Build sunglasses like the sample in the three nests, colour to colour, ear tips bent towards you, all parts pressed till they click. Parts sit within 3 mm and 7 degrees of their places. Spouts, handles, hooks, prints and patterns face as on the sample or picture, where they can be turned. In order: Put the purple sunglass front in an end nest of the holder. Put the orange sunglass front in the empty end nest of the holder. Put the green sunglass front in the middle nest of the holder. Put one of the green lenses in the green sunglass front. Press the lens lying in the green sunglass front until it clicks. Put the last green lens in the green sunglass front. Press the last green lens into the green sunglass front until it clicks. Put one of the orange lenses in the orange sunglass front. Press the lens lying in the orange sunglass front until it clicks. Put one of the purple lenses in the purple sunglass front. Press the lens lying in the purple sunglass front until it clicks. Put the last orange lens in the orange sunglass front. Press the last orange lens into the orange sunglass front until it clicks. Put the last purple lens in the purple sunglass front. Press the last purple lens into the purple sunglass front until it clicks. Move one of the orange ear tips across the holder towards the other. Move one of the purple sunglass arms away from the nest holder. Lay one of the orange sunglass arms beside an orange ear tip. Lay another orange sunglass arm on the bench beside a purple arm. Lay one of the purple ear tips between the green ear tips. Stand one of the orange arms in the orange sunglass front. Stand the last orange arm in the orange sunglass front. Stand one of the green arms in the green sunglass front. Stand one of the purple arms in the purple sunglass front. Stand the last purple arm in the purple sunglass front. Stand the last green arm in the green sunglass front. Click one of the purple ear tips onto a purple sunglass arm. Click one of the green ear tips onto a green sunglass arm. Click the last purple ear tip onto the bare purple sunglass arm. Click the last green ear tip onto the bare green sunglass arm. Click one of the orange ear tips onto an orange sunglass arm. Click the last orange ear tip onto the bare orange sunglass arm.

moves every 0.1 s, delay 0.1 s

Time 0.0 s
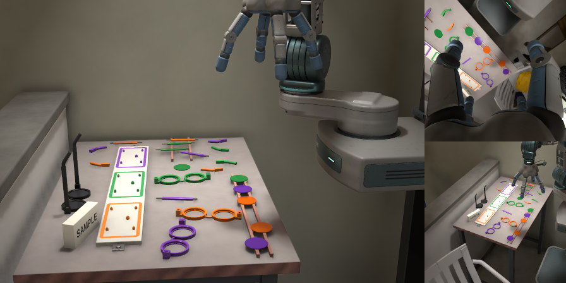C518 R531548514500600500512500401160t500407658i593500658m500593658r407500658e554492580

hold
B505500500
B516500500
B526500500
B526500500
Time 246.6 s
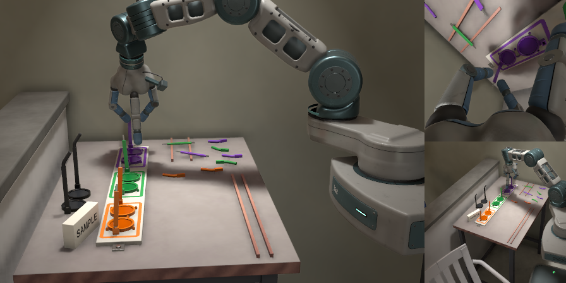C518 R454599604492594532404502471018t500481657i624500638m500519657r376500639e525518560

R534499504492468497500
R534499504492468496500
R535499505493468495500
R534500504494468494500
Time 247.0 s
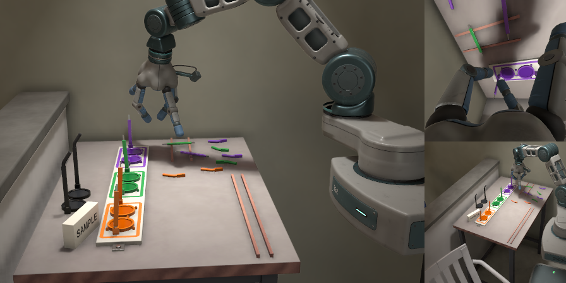C518 R468599605486597517426501433018t500481657i624500638m500519657r376500639e541511568

R531502502494468493500e522499515
R525507499495468493500
R519513495496468493500
R512519488497469493500
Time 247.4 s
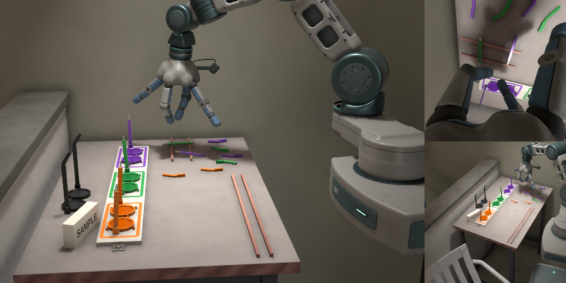C518 R480600605490599505465501406018t500481657i624500638m500519657r376500639e547511573

R507522485498471493500
R503519487499477494500
R501513490500484496500
R500507494500490498500
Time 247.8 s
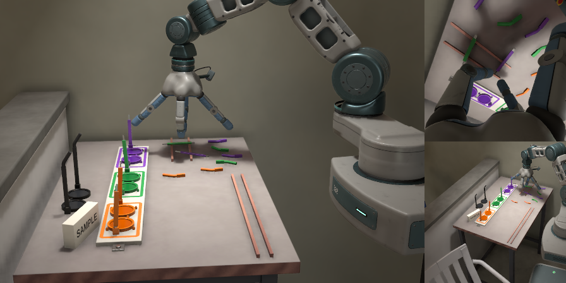C518 R483609599498600500502500400018t500481657i624500638m500519657r376500639e544514572

R500504497500495499500
hold
hold
hold
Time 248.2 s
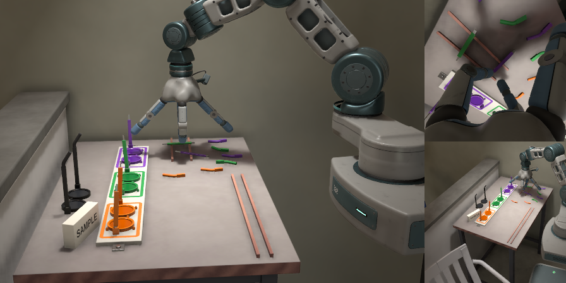C518 R483610598500600500509500400018t500481657i624500638m500519657r376500639e543514572

hold
hold
R503509500
R506518500
R506521500
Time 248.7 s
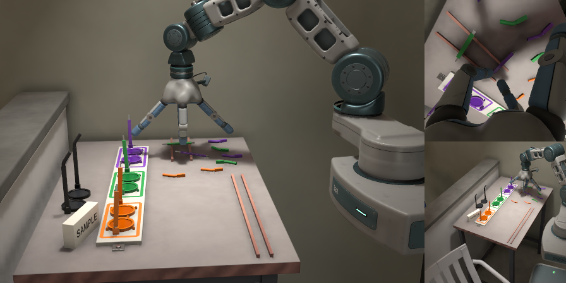C518 R484614598500600500508500400018t500481657i624500638m500519657r376500639e543515573

R504518500500499500500
R502515500
R501512500
R501506500
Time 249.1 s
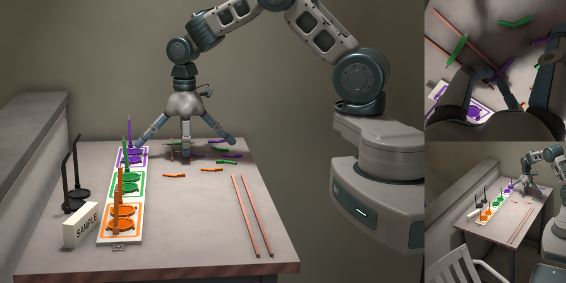C518 R485620598500600500509500400018t500481657i624500638m500519657r376500639e541517574

hold
R500500500
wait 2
Rt500505500m500496500
hold
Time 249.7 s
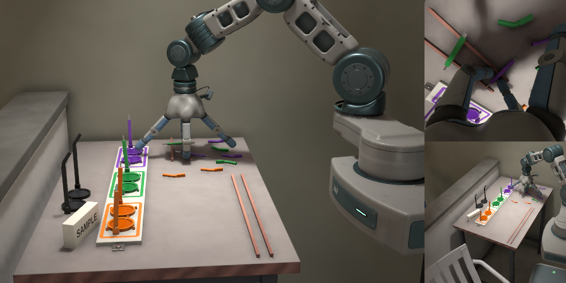C518 R485621598500600500509500400018t500481657i624500638m500519657r376500639e541517574

Rt500505500m500496500
Rt500505500m500496500
Rt500505500m500496500
Rt500505500m500496500
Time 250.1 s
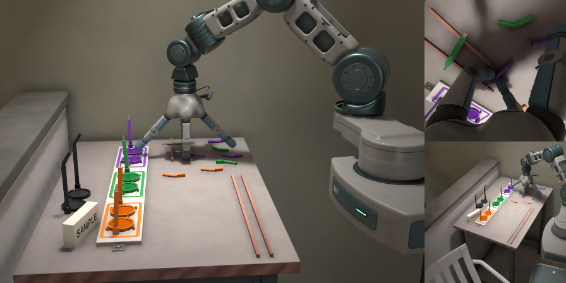C518 R485621598500600500509500400007t500488658i624500638m500514657r376500639e541517574

Rt500502499m500497499
Ri498500502m500496497r502500501
Ri497500503r503500502
Rm500497498r504500503
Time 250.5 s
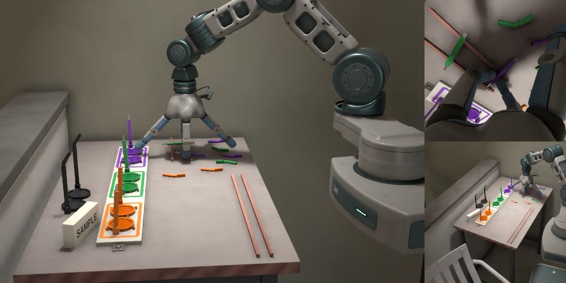C518 R485621598500600500509500400006t500489658i623500639m500513658r377500639e541517574

Ri497500502r504500504
hold
Ri498500501r504500503
R500499500i496500503r502500501
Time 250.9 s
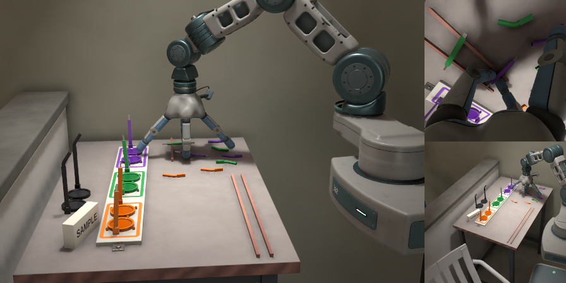C518 R485621598500600500509500400006t500488658i620500642m500513657r381500643e541517574

R500491499
R501484495i498500502r501500501
R505485480500500501500e514488489
R510492464500500503500e519486484
